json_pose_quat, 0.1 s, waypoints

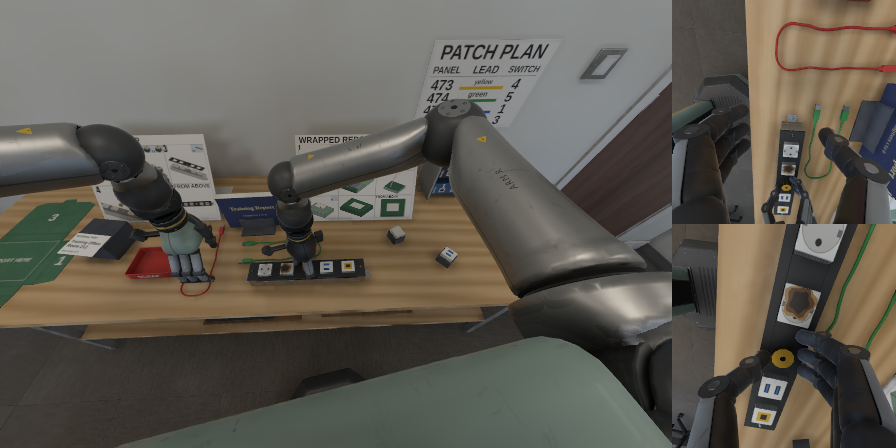R 466 2 847, -1 0 -100, 98 18 -1, 30, tips 0 -25 145, 23 22 146, 0 23 147, -23 23 146. L 479 240 940, 0 0 -100, 99 -16 0, 80, tips 0 50 145, 23 -48 147, 0 -48 147, -23 -48 147. Base. Head -12 50. Camera 131 -15 1426, 62 -13 -77, -21 -98 0
{"right": {"position": [0.466, 0.002, 0.847], "rotation": [0.001, -0.642, -0.767, 0.002], "gripper": 0.030, "thumb": [0.000, -0.025, 0.145], "index": [0.023, 0.022, 0.146], "middle": [0.000, 0.023, 0.147], "ring": [-0.023, 0.023, 0.146]}, "left": {"position": [0.479, 0.240, 0.940], "rotation": [0.001, 0.762, 0.647, -0.002], "gripper": 0.080, "thumb": [0.000, 0.050, 0.145], "index": [0.023, -0.048, 0.147], "middle": [0.000, -0.048, 0.147], "ring": [-0.023, -0.048, 0.147]}, "base": [0.000, 0.000, 0.000], "head": [-0.210, 0.874]}

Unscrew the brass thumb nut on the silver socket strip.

{"right": {"rotation": [0.003, -0.625, -0.781, -0.001], "gripper": 0.023, "thumb": [0.000, -0.021, 0.145], "index": [0.023, 0.019, 0.146], "middle": [0.000, 0.018, 0.146], "ring": [-0.023, 0.020, 0.146]}, "left": {"rotation": [0.002, 0.764, 0.645, -0.001]}, "head": [-0.200, 0.875]}
